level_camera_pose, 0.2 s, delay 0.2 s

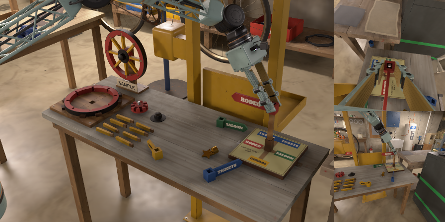R 336 748 1248, 43 83 -35, -63 -1 -78, 31. Base. Camera 970, -3 52 85, 100 5 0
R584687562543583465437499422031 B500500500

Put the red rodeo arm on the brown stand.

R584704562543583465437500422020
